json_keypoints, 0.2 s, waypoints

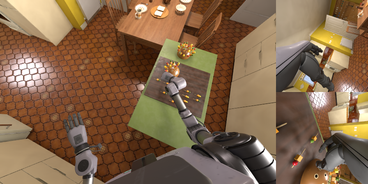R 481 -401 81, 36 -54 -76, 72 68 -14, 15, tips 15 25 124, 22 67 125, 5 43 74, -11 40 66, -27 38 59. L 331 315 261, 68 42 -61, -73 29 -62, 96, tips 15 12 123, 26 -105 124, 5 -106 125, -16 -106 122, -40 -102 103. Base. Camera 209 -19 840, 29 -11 -95, -35 -94 0
{"right": {"points": [437.8, -336.1, 172.8, 468.1, -412.5, 83.6, 493.0, -388.9, 78.6], "thumb": [14.6, 25.5, 124.5], "index": [22.3, 66.9, 125.2], "middle": [5.0, 43.4, 73.8], "ring": [-11.3, 40.0, 65.9], "little": [-27.1, 37.6, 59.2]}, "left": {"points": [249.5, 264.6, 333.2, 288.5, 331.2, 224.6, 373.2, 298.0, 296.5], "thumb": [15.0, 12.0, 123.1], "index": [25.9, -105.4, 124.4], "middle": [5.0, -106.2, 125.3], "ring": [-16.1, -106.3, 121.7], "little": [-39.7, -102.0, 103.2]}, "base": [0.0, 0.0, 0.000]}

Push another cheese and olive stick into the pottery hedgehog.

{"right": {"points": [436.9, -338.0, 177.7, 457.3, -407.7, 80.7, 485.1, -387.0, 77.8], "thumb": [14.7, 25.7, 124.5], "index": [22.0, 66.6, 125.7], "middle": [5.0, 43.7, 73.5], "ring": [-11.5, 40.1, 65.2], "little": [-27.1, 37.8, 59.3]}, "left": {"points": [249.5, 264.7, 333.3, 288.5, 331.4, 224.6, 373.2, 298.1, 296.6]}, "base": [0.0, 0.1, 0.000]}
